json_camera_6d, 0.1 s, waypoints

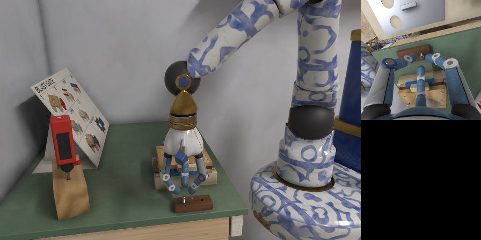R 10 154 643, 2 95 31, -83 -16 54, 22, tips 0 -19 147, 16 10 147, -17 10 147. Base. Camera 1248, -1 -95 -31
{"arm": {"position": [0.010, 0.154, 0.643], "rotation": [-0.557, 0.268, -0.786, -0.830, -0.155, 0.535], "gripper": 0.022, "thumb": [0.000, -0.019, 0.147], "index": [0.016, 0.010, 0.147], "middle": [-0.017, 0.010, 0.147]}, "base": [0.000, 0.000, 0.000]}

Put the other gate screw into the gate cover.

{"arm": {"position": [0.009, 0.164, 0.647], "rotation": [-0.553, 0.269, -0.789, -0.833, -0.152, 0.532], "gripper": 0.022, "thumb": [0.000, -0.019, 0.147], "index": [0.016, 0.010, 0.147], "middle": [-0.017, 0.010, 0.147]}, "base": [0.000, 0.000, 0.001]}
